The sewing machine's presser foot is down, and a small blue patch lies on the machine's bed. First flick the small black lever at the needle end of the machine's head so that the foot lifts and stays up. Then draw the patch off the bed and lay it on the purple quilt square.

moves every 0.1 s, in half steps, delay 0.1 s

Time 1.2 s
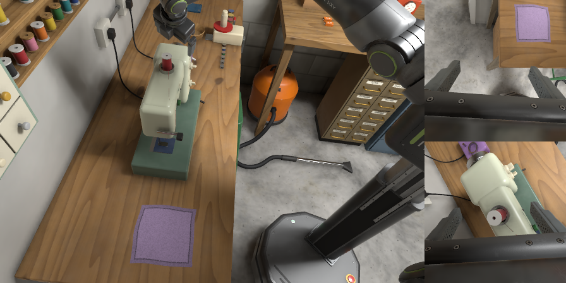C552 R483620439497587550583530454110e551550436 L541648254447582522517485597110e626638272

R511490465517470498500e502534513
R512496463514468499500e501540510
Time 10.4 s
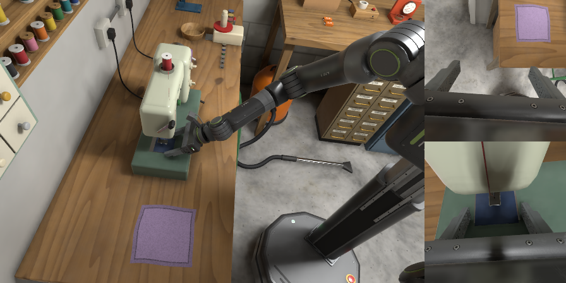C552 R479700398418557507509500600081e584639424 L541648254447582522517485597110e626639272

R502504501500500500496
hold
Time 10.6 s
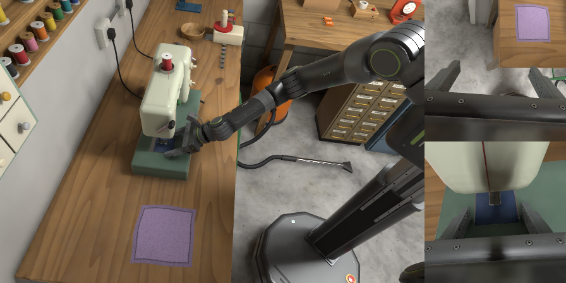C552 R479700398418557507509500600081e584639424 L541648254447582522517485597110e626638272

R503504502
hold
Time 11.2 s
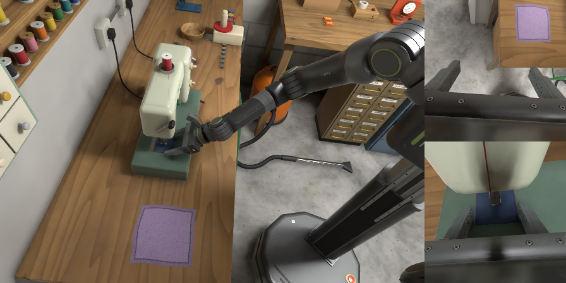C552 R479700398418557507509500600073e584639424 L541648253447582522517485597110e626638272

R503506502499500497496
hold
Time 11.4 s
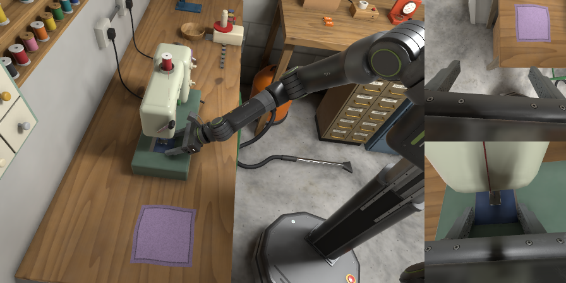C552 R479700398418557507509500600070e584639424 L541648253447582522517485597110e626638272

hold
hold
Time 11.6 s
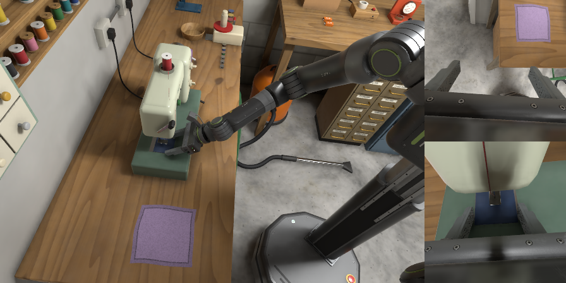C552 R479700398418557507509500600069e584639424 L541648254447582522517485597110e626638272

R526498499
R550492494
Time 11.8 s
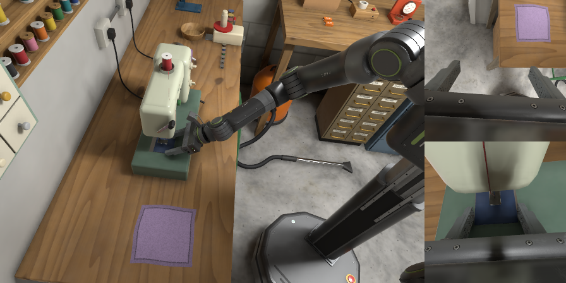C552 R480700398418557507509500600069e584639424 L541648253447582522517485597110e626638272

R561484480
R558476460
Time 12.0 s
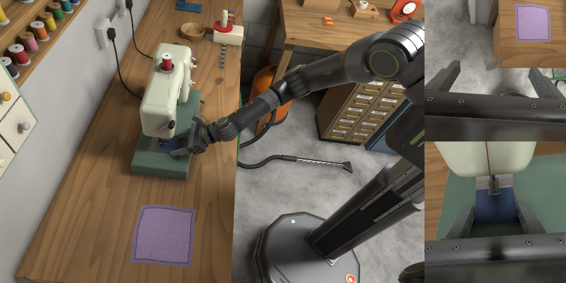C552 R486699397419558507509500600069e588639426 L541648254448582522517485597110e626638272

R545478431
R525482406
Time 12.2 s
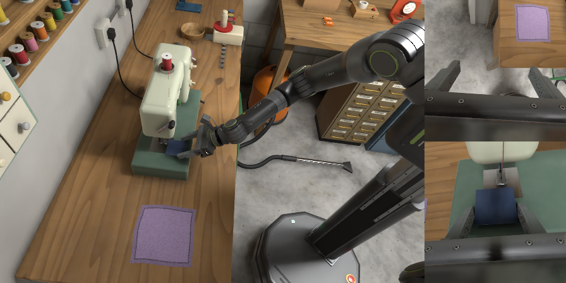C552 R492696392419558507509500600069e593640427 L541648254447582522517485597110e626639272

R504488394500498500500
R493494394500496500500
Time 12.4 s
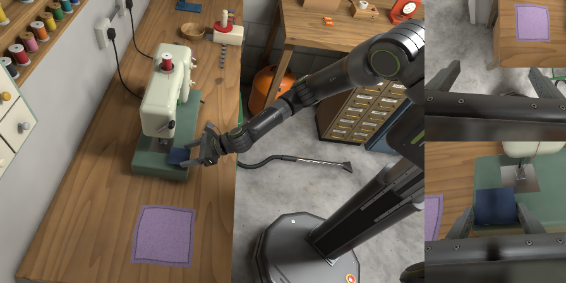C552 R494695380419558507509500600069e595644421 L541648254447582522517485597110e626639272

R488500393
R490506394499496502500
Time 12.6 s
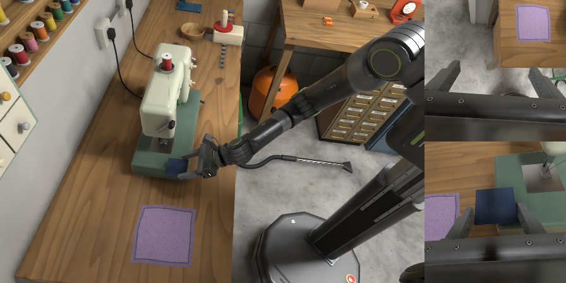C552 R492695368419558506507500600069e595649412 L541648253448582522517485597110e626638272

R492514395500496500500
R491524397500496500500
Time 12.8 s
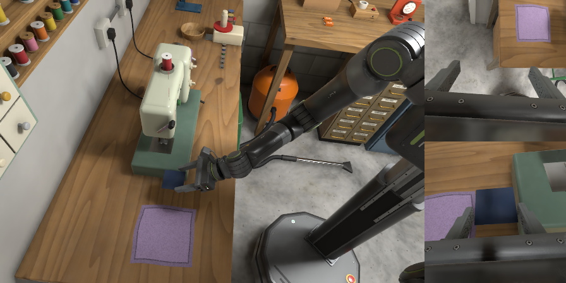C552 R491696357418558505506500600069e594654401 L541648253448582522517485597110e626638272

R489536401
R491546404500496500500
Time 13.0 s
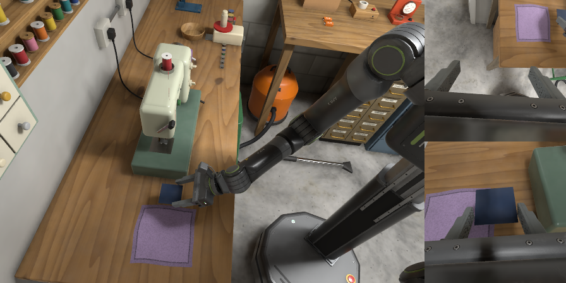C552 R489699345418558504505500600069e592656390 L541648253447582522517485597110e626638272

R493550410
R494550420
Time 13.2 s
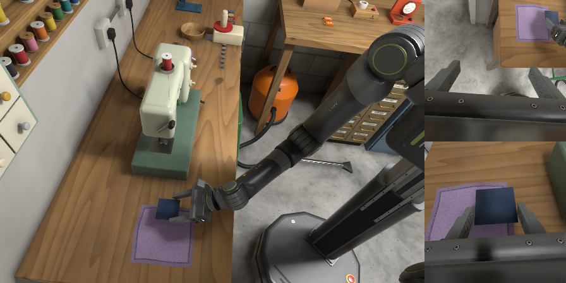C552 R488705335418558503504499600069e590657379 L541648253448582522517485597110e626638272

R497544442
R500538465498498499500
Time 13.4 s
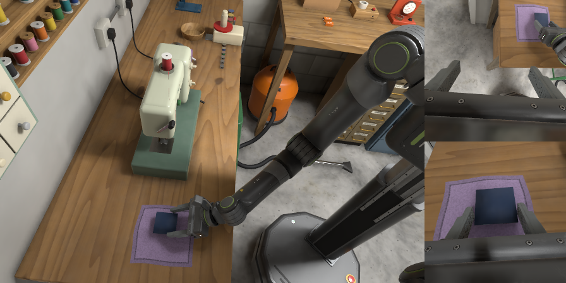C552 R487711326418558503503500600069e588657370 L541648253447582522517485597110e626638272

R502528485
R502516497
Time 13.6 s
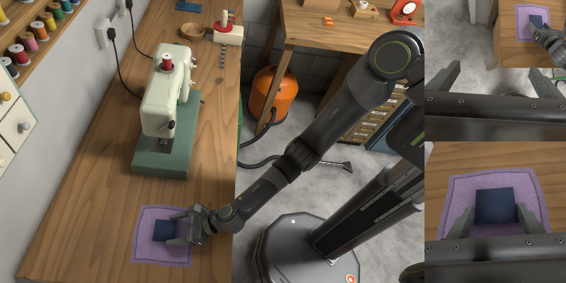C552 R487715323419558502503500600069e585656366 L541648253447582522517485597110e626639272

R503508499
hold
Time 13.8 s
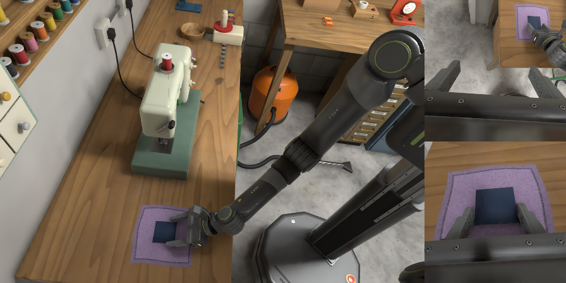C552 R487717323419558502503500600069e585656365 L541648254447582522517485597110e626639272

hold
hold
R502498501500500500511
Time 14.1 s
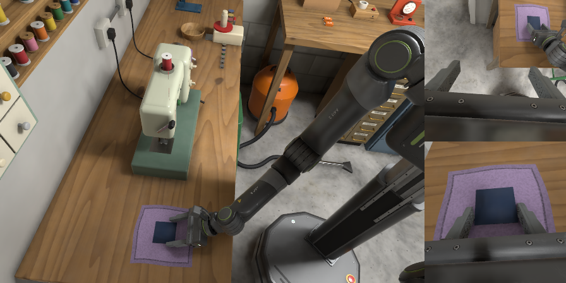C552 R487717323419558502503500600069e584656364 L541648254448582522517485597110e626639272

hold
hold
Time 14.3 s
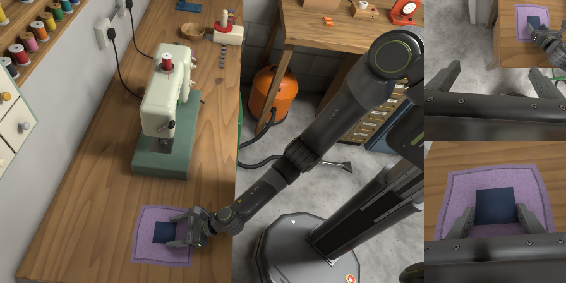C552 R487717323419558502503500600069e584656364 L541648254448582522517485597110e626638272

hold
hold
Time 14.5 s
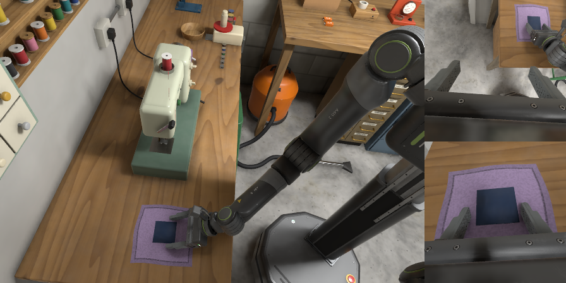C552 R487717323419558502503500600080e584656364 L541648253448582522517485597110e626638272

hold
R506484501
R513462501
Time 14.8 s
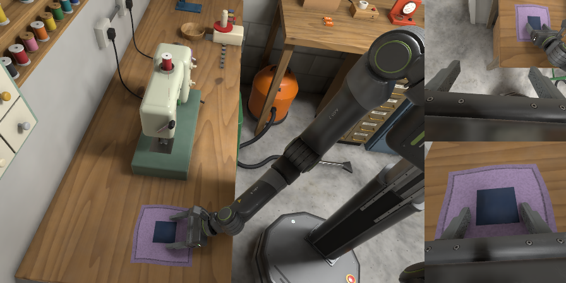C552 R487717323419558502503500600080e584656364 L541648253447582522517485597110e626638272

R527438497499500502513
R546426497
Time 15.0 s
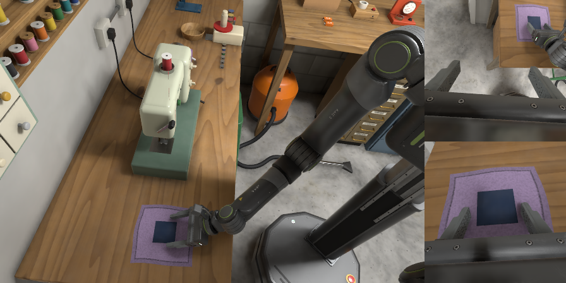C552 R488713323419558502503500600080e587657366 L541648253448582522517485597110e626638272

R558420497502500501524
R558420499
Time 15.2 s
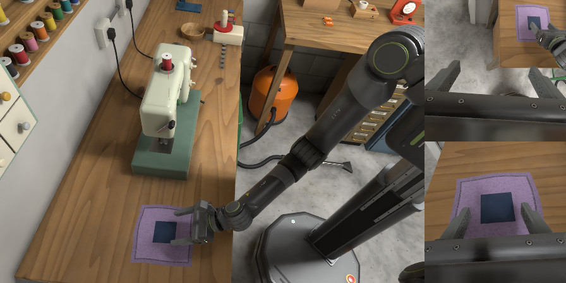C552 R492705323418558502503501600086e593658368 L541648254448582522517485597110e626639272

R552432498500500500510
R539448500
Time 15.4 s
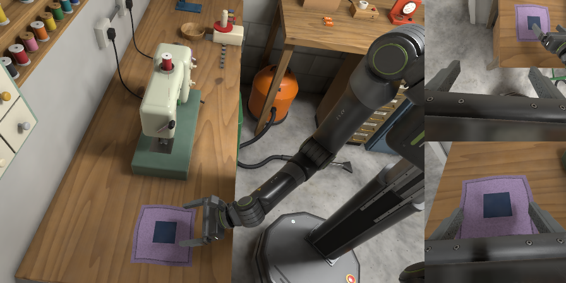C552 R499697323418558502503500600104e600659369 L541648254447582522517485597110e626639272

R523468500
R510486499
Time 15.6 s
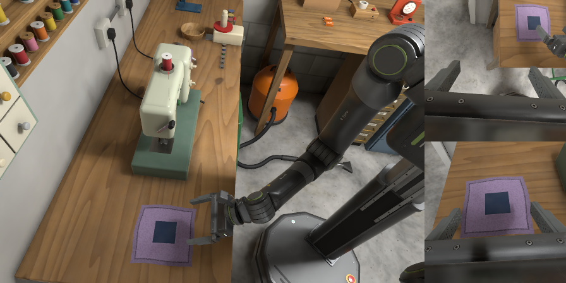C552 R503691323419558502502500600110e604659369 L541648253447582522517485597110e626638272

hold
hold
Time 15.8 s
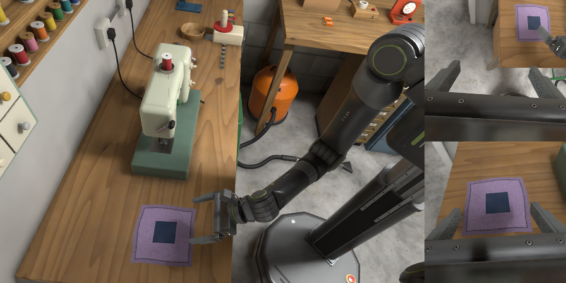C552 R504689323419558502503500600110e606659368 L541648253448582522517485597110e626638272

hold
hold
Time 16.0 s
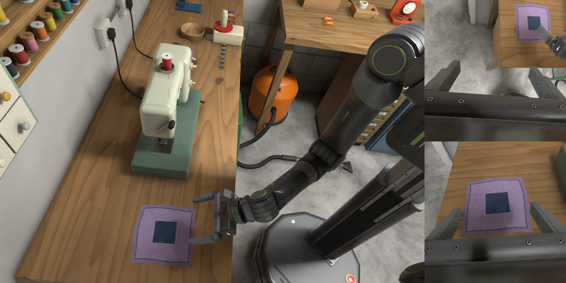C552 R504689323419558502503500600110e606659368 L541648253448582522517485597110e626638272

hold
hold
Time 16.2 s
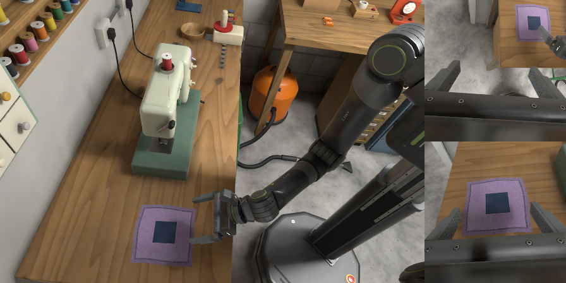C552 R504689323419558502503500600110e606659368 L541648253447582522517485597110e626638272

hold
hold
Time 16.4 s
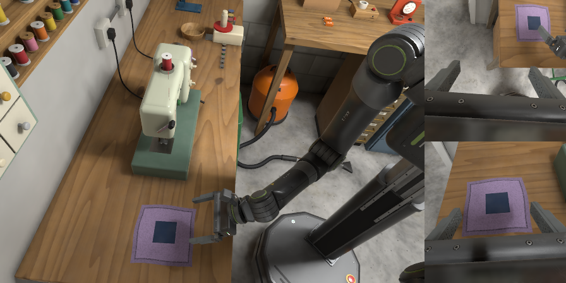C552 R504689323419558502503500600110e606659368 L541648253447582522517485597110e626638272

hold
hold
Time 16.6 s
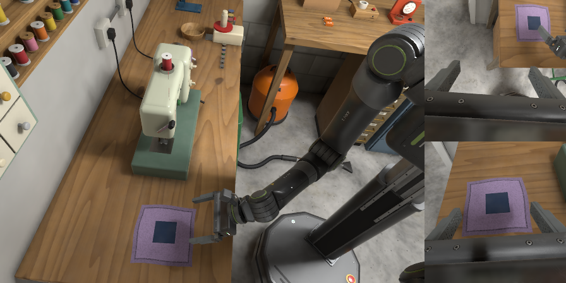C552 R504689323419558502503500600110e606659368 L541648253447582522517485597110e626638272

done
